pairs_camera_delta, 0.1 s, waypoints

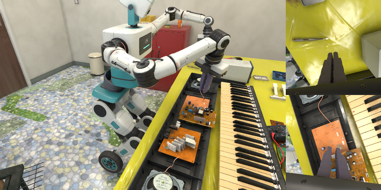R 292 -29 831, 3 69 72, 62 55 -56, 11. L 470 -286 1318, -3 96 28, 88 15 -45, 3. Base. Camera 516, 0 -87 -50

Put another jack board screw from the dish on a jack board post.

R: position x=+19 y=-39 z=+48 rotation rx=+5.1 ry=-8.0 rz=-10.3 | L: position x=-23 y=+28 z=-54 rotation rx=-6.0 ry=-4.9 rz=-0.6 grip=+3 | base forward=+0 left=+0 turn_left=+0.0
